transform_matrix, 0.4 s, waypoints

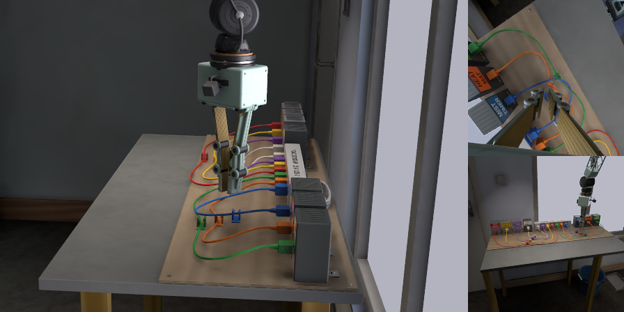R 755 180 903, 1 0 -100, -78 63 -1, 12. Base. Camera 820 -1160 1330, -4 96 -27, 100 5 3
matrix: -0.627 -0.779 0.005 0.755 -0.779 0.627 -0.004 0.180 -0.001 -0.006 -1.000 0.903; gripper: 0.012
base: 0.000 0.000 0.000

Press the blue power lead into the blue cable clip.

matrix: -0.171 -0.985 -0.003 0.709 -0.985 0.171 0.001 0.200 0.000 0.003 -1.000 0.890
